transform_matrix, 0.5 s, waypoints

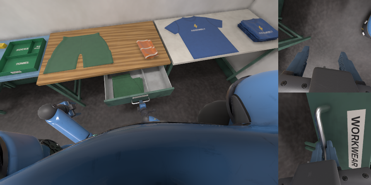R 387 -91 46, 80 0 -61, 61 0 80, 12. L 368 382 222, 32 0 -95, -90 -31 -31, 70. Base. Camera 93 -13 894, 42 -9 -90, -20 -98 0
right matrix: -0.002 0.606 0.796 0.387 1.000 0.005 -0.001 -0.091 -0.004 0.796 -0.606 0.046; gripper: 0.012
left matrix: 0.292 -0.900 0.325 0.368 -0.951 -0.309 -0.001 0.382 0.101 -0.309 -0.946 0.222; gripper: 0.070
base: 0.000 0.000 0.000

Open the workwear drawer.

right matrix: -0.005 0.617 0.787 0.367 1.000 0.005 0.003 -0.092 -0.002 0.787 -0.617 0.045; gripper: 0.000
left matrix: 0.292 -0.899 0.326 0.367 -0.951 -0.309 -0.001 0.382 0.102 -0.310 -0.945 0.223
